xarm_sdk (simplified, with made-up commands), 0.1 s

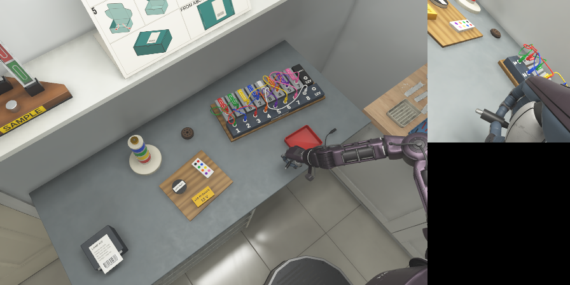R 570 -120 93, 0 6 -100, 97 26 1, 1, tips 15 29 90, 15 47 91, 5 37 53, -8 36 47, -18 35 43. Base. Camera 360 365 1261, 36 -23 -91, -57 -82 -2
arm.set_servo_cartesian([570.0, -120.3, 93.2, 179.2, -3.1, 105.1])
arm.set_gripper_position(7)
arm.move_thumb(15.3, 28.9, 89.9)
arm.move_index(15.5, 47.1, 91.3)
arm.move_middle(5.4, 37.3, 53.3)
arm.move_ring(-8.1, 36.3, 47.4)
arm.move_little(-18.0, 34.9, 43.2)
base.move(0.0, 0.0, 0.0)

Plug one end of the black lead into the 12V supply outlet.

arm.set_servo_cartesian([568.7, -142.6, 153.7, 179.5, 10.9, 115.2])
arm.set_gripper_position(0)
arm.move_thumb(18.3, 49.9, 76.9)
arm.move_index(20.5, 28.1, 77.3)
arm.move_middle(5.4, 37.3, 53.0)
arm.move_ring(-8.2, 36.6, 47.0)
arm.move_little(-17.8, 35.0, 43.1)
base.move(-0.1, 0.0, 0.0)
